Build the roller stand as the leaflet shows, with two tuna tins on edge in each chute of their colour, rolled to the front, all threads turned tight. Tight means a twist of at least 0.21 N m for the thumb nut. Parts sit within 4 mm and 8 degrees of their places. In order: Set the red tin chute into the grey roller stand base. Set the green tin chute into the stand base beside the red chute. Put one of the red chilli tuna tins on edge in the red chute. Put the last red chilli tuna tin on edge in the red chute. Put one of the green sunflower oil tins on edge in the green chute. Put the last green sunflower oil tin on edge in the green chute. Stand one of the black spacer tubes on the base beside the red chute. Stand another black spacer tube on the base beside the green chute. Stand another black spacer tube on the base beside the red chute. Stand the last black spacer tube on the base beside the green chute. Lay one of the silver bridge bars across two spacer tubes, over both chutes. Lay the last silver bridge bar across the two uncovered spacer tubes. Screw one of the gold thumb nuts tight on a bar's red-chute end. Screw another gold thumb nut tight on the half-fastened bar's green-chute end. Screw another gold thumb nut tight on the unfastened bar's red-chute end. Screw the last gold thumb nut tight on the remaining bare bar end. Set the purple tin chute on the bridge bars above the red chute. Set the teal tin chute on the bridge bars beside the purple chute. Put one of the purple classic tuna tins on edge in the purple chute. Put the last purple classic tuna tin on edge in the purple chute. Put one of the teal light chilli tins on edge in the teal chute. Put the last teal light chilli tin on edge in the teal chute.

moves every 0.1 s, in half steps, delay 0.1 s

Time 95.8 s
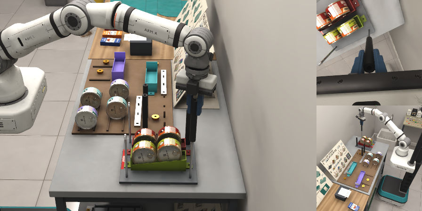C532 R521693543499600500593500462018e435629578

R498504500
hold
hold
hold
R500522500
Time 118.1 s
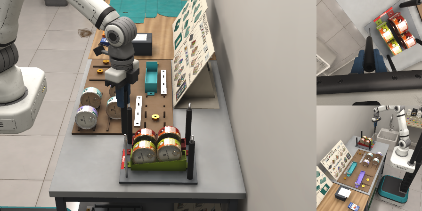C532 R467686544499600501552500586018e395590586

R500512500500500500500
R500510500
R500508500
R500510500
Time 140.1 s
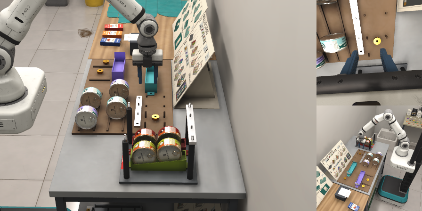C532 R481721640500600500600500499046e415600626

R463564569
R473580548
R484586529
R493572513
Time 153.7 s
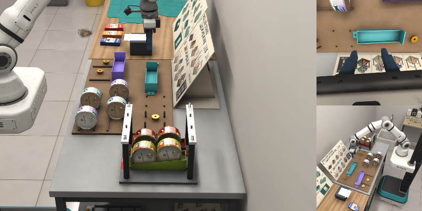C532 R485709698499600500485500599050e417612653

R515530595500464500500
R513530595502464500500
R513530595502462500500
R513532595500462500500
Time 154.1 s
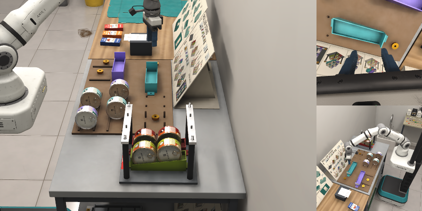C532 R488716719499600500458499591050e421628666

R513540593500464498500
R512556585502468498500
R511572573502472500500
R508586550502482500500
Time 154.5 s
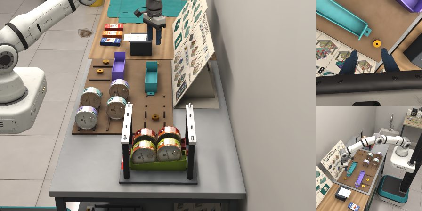C532 R490726739499600500435500576050e425653678

R504592528500490500500
R503574512
R500554504502498498500
R500526500
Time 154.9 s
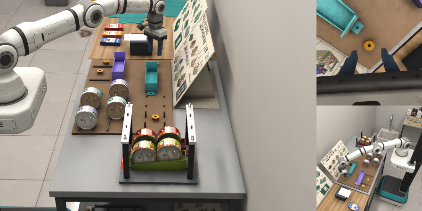C532 R491744744499600499430500572050e426669680

hold
hold
hold
R502520500
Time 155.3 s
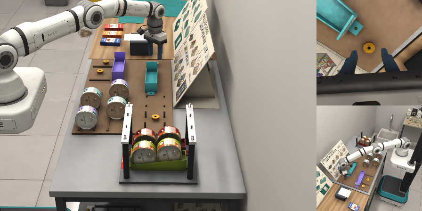C532 R491746744500600500430500571050e426668680

R502540502
R502546502
R502540502
R500528500
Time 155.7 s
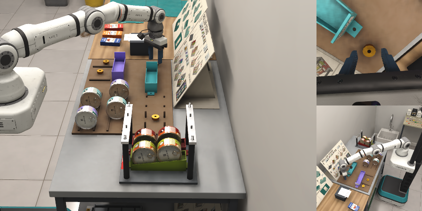C532 R491754745500600500430500571050e426678681

R500518500
hold
R500502498
hold
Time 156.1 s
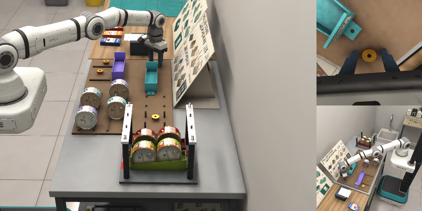C532 R491757745500600500430500571050e426680681

R500500500500500500472
hold
hold
hold
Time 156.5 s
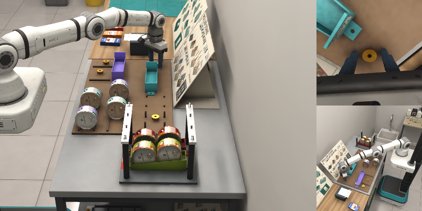C532 R491757744500600500430500571044e426680681

hold
hold
hold
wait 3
R500474500
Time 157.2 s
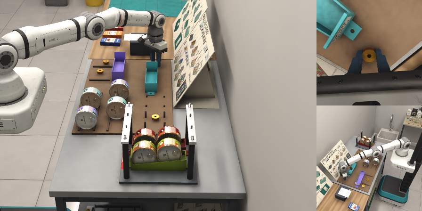C532 R491757744500600500430500571027e426680681

R502446496
R502422478500494500500
R507416457500486502500
R513426433500478500500
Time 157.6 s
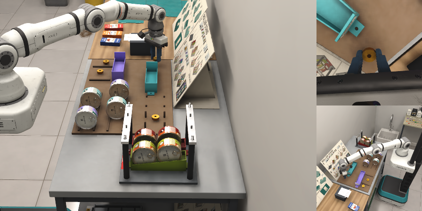C532 R492745742500600500428500569027e427662678

R516446413498470500500
R515456403498468500500
R517462401500468500500
R517464401500466500500
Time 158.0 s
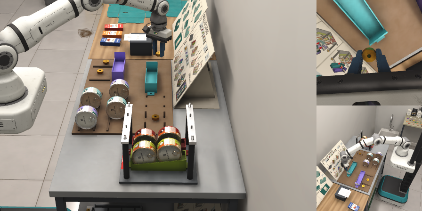C532 R496733723500600500414500552027e428640667

R517464401498466500500
R519464400498466500500
R519466400500466500500
R517466401500466502500
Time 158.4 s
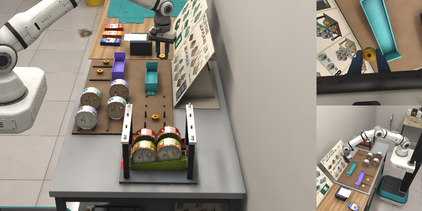C532 R500726701500600500404500528027e429627655

R517468401498466500500
R519470400498466500500
R519472398498466500500
R519472396500466500500
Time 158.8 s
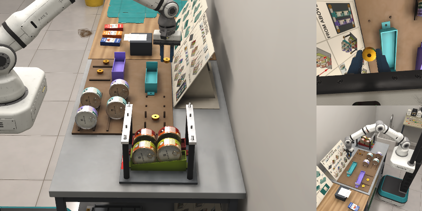C532 R504719679499600500400499503027e429619643

R519474398500466500500
R517478399500466500500
R519480396498466500500
R519482396498464500500
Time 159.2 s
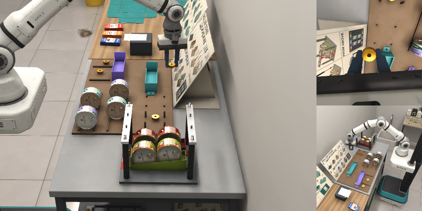C532 R508714657499600500403499477027e429615631

R519482396500464500500
R519484396500466500500
R519486394500466500500
R519488396500464500500
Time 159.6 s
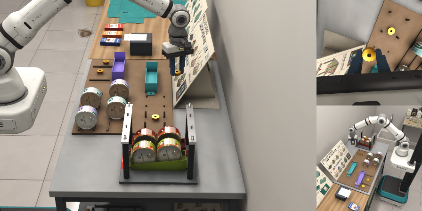C532 R513711634499600500412499452027e430613620

R517490397500464500500
R517490395498464498500
R519490394498464498500
R519490396500466500500
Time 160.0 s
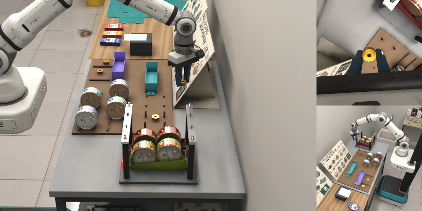C532 R517709611500600500428500430027e432615610

R517492403500468500500
R512498421500472500500
R510504445498480500500
R506514472498490500500
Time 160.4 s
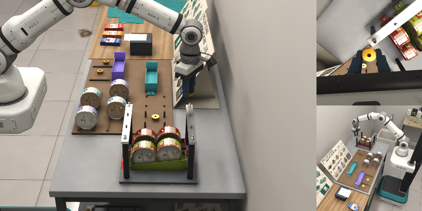C532 R520708592500600501446500416027e434619601

R501520490
R498514500
R498508502
hold
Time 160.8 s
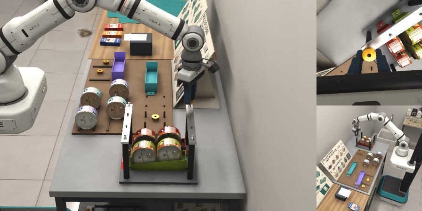C532 R521711590499600500448500415027e435620601

hold
hold
hold
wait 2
R500500500500500498500
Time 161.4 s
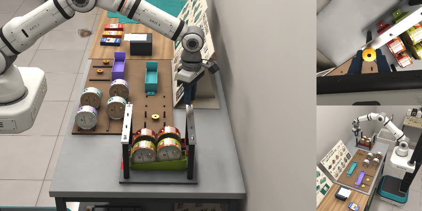C532 R521711590499600500448500415027e435620601

R500502500
R498506500
R498508500
R500510500
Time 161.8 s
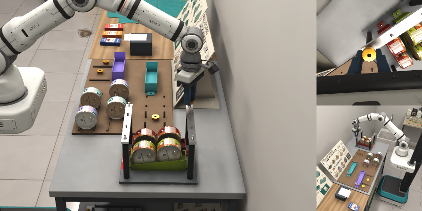C532 R521713590500600500448500415027e435620601

R500510500
R500508500
R498508500
R498508500
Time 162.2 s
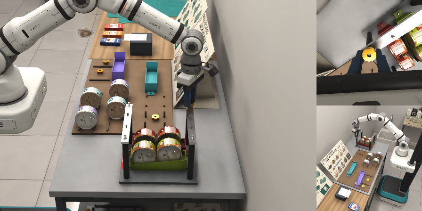C532 R521715590500600500448500415027e436621601

R500506500
hold
R500500500
hold
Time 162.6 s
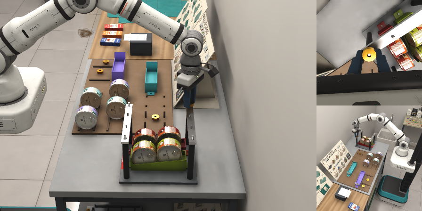C532 R521715590500600500448500415027e436621601

hold
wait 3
R500500500502544500500
R500500502502588500500
R500502502500604500500
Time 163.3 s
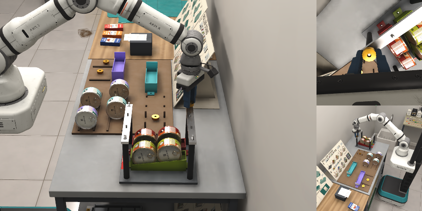C532 R521715590500600500430500428027e436621601

R500502500500604500500
R500502500500604500500
R500502500500606500500
R500502500500606498500
